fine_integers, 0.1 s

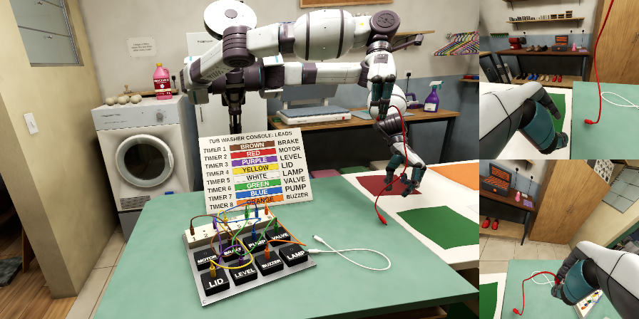R 746 352 374, 2 3 -100, 81 -59 0, 0, tips 24 45 153, 27 71 155, 8 56 78. L 696 483 87, 22 -44 -87, -91 -41 -2, 18, tips 21 -31 153, 22 -85 155, 9 -54 93. Base. Camera 1442 -127 536, -93 8 -35, 11 99 -7
74629,35177,37409,-27823,-14200,-474,0,2419,4471,15341,2660,7128,15516,843,5629,7849,69606,48273,8732,23571,-15254,6317,1807,2134,-3126,15296,2242,-8523,15523,875,-5423,9263,0,0,0

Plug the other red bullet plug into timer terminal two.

74844,35367,37614,-27825,-14203,-499,0,2822,6477,14637,2845,4961,14623,845,5631,7840,69603,48272,8734,23569,-15253,6318,1793,2129,-3134,15297,2229,-8565,15447,873,-5411,9191,3,-15,-2
